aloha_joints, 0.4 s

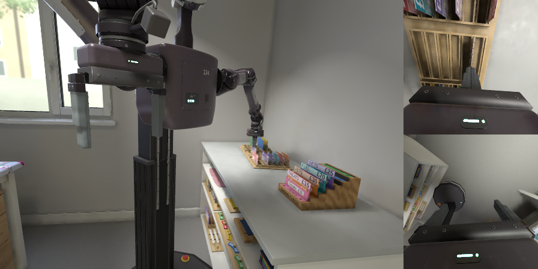R joints 17 135 -8 130 -68 40 127, 319 -382 1134, 0 0 -100, 0 -100 0, 110. L joints 23 106 -114 61 0 43 32, 11 781 861, 0 0 -100, -78 -63 0, 0. Torso joints 761. Base. Camera 605 -542 1198, -62 76 -19, 77 64 4
[0.407, 1.848, -1.989, 1.066, 0.003, 0.755, 0.567, 0.00, 0.297, 2.360, -0.148, 2.264, -1.187, 0.701, 2.221, 1.00, 0.761, 0.000, 0.000, 0.000]

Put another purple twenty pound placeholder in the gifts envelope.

[0.303, 1.974, -1.836, 1.189, -0.073, 0.761, 0.522, 0.00, 0.297, 2.360, -0.150, 2.262, -1.186, 0.700, 2.218, 1.00, 0.761, 0.000, 0.000, 0.000]
